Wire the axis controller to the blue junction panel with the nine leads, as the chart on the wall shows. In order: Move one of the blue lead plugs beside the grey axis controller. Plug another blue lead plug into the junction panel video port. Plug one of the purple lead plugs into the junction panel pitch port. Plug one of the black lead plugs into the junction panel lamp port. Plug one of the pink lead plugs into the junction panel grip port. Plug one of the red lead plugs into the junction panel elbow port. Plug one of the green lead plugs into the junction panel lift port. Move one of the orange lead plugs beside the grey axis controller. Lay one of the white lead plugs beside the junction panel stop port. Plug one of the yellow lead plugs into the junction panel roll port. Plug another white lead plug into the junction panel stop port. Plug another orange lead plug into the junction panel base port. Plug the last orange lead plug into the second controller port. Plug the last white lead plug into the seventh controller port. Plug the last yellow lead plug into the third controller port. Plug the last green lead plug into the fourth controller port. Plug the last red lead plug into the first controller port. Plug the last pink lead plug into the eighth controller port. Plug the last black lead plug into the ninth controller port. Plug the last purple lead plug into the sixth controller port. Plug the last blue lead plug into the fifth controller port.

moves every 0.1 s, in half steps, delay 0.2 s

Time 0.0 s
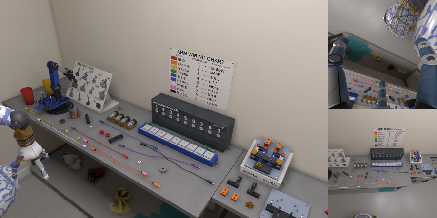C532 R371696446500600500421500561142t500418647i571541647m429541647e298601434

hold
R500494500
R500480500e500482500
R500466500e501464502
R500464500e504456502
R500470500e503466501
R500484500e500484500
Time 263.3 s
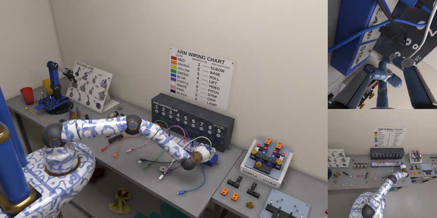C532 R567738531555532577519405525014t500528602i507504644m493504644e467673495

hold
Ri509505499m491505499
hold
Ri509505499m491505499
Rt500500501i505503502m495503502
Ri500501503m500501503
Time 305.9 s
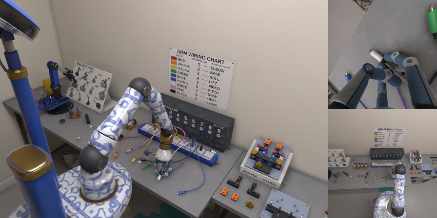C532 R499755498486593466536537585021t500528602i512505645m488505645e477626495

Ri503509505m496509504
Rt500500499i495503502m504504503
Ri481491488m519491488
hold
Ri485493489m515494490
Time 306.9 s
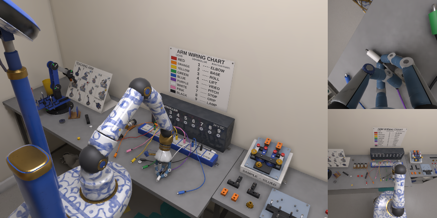C532 R498756498486593465536537585014t500529602i507500643m491500644e477626495

hold
hold
R500482500
R500464500
R500458500t500500499
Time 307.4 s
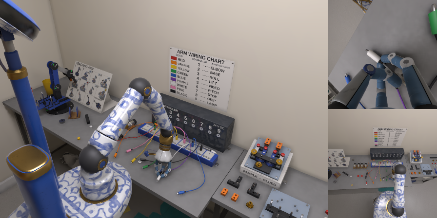C532 R498756498486593465536537585013t500528602i506501643m492501643e477626495

R500464500
R500478500t500500501
Rt500500501
hold
hold
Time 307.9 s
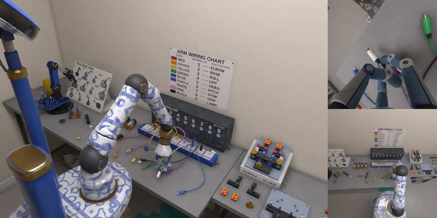C532 R498747498486593466536537585011t500529602i504501642m494502643e474620491

hold
Rt500500499i509507505m493505504
hold
hold
Ri504502501
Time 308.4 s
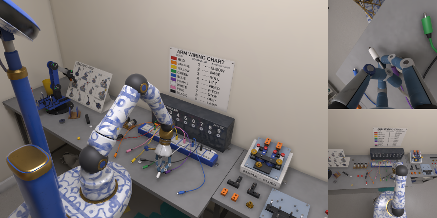C532 R498747498486593465536537585018t500529602i510505645m490506645e474620491

hold
Rt500500501
hold
hold
hold
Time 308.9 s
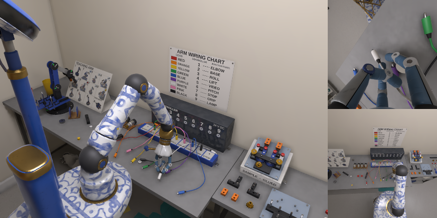C532 R498747498486593465536537585023t500529602i513507646m487507647e474620491

R501512502
R506520506
R512508511
R514490514
R509490510
R503496505
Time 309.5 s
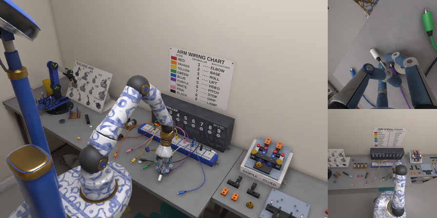C532 R500749499486593465536538585023t500529603i513507646m487507647e476623493

hold
hold
hold
R491516487500492500500
R484532477500484500500
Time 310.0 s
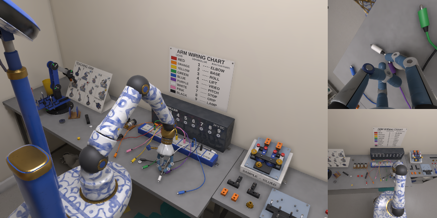C532 R501748501486593465536537585023t500529602i513507646m487507647e476622493

R488536482500488500500
R494532492
R499518496
Ri501502501m499503501
R498508497i501505503m497505502
